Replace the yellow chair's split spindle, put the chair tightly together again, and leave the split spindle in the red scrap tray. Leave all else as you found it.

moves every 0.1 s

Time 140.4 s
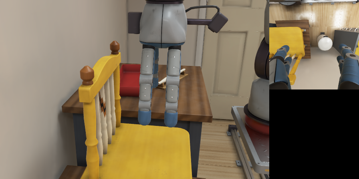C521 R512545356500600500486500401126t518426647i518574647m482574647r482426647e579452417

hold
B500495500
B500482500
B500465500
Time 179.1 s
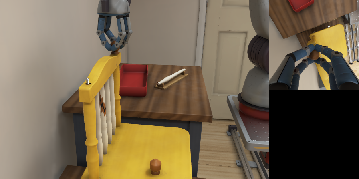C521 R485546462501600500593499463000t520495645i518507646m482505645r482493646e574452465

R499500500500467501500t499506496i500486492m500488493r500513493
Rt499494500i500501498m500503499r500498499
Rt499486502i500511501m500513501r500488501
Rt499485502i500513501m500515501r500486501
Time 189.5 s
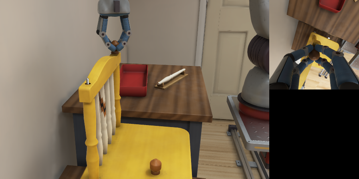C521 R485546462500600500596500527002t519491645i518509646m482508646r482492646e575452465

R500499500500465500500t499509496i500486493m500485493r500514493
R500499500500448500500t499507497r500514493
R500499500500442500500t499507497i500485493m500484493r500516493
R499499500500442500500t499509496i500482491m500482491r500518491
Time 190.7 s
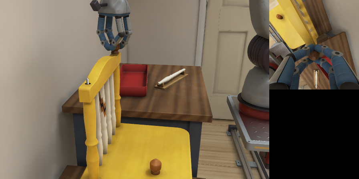C521 R485546462500600501411500546000t520495645i518508646m482505645r482493646e575452465

R500499499500441500500
R500499499499442500500
R500499499499442500500
R500499499500441500500
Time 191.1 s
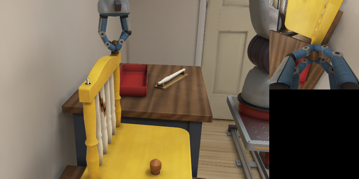C521 R485546462500600500406500466000t520495645i518508646m482505645r482493646e574452465

R500499500500441500500
R501499500500441500500
R500499500500442500500
R500499500500442500500
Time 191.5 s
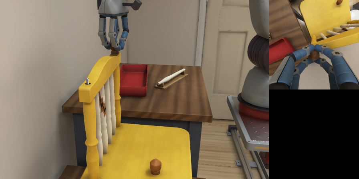C521 R485546462500600500462500407000t520495645i518508646m482505645r482493646e575452465

R500499500500441500500
R500499500500441500500
R500500500500442500500
R500500500500442500500
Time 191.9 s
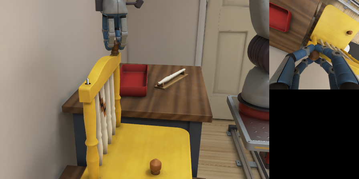C521 R485546462500600500543500410000t520495645i518508646m482505645r482493646e575452465

R500499500500441500500
R500500500500441500500
R500500500500441500500
R499500501500454500500t499509495i500482490m500482490r500519490
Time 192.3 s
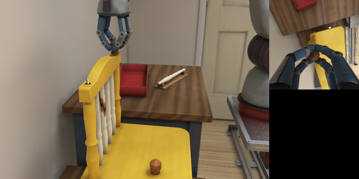C521 R485546462500600500593500462000t520495645i518508646m482505645r482493646e575452465

R499500500500477500500t499499499i500494496m500495496r500507496
Rt499488501i500507500m500510500r500492500
Rt499485502i500512501m500515501r500487501
Rt499485503i500513502m500516502r500486502
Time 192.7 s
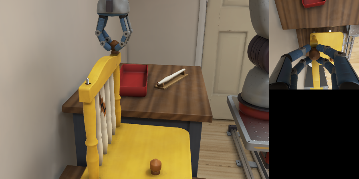C521 R485546462500600500598500482012t519485645i518514646m482512645r482487646e574452465

Rt499493501i500511501m500512501r500490501
Rt499498500i500504500m500504500r500497500
R500500500500513500500t500501500i500499500m500499500
R500500500500535500500t500501500i500498500r500501500
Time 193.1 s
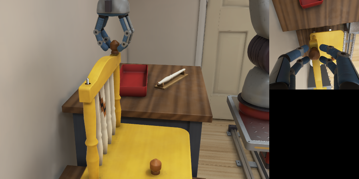C521 R485546462500600500595500469026t518479647i518521647m482522646r482479647e574452465

R500500500500551500500
R501500500500557500500
R501500500500558500500
R500500500500559499500
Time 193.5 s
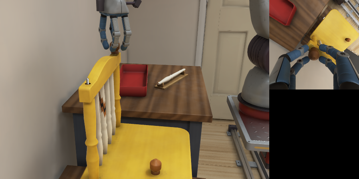C521 R485546462500600500544500410025t518479647i518521647m482521646r482479647e575452465

R500500500500559499500
R500500501500559500500
R500499500500558500500
R500500500500558500500
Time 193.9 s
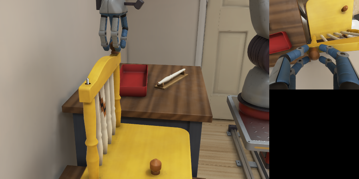C521 R485546462500600500463500407025t518479647i518521647m482521646r482479647e575452465

R500500500500558500500
R500500500500559500500
R500500500500559499500
R500500500500558499500
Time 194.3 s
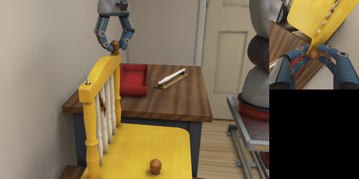C521 R485546462501600500406500466025t518479647i518521647m482521646r482479647e575452465

R500500500500558500500
R500500500500559500500
R500500500500559500500
R499500500500558500500
